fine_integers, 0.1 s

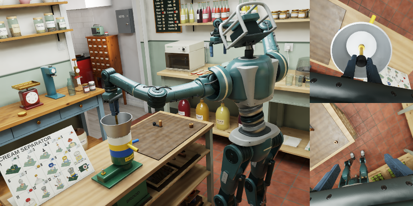R 476 -203 510, 0 0 -100, 0 -100 0, 110. L 331 657 357, 0 -1 -100, -53 85 -1, 24. Base. Camera -927 1072 870, 83 -43 -35, -49 -86 -10
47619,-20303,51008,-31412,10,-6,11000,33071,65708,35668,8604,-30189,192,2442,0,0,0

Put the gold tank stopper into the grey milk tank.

47621,-20299,51009,-31411,10,-6,11000,33073,65711,35670,8603,-30189,192,3917,24,13,1
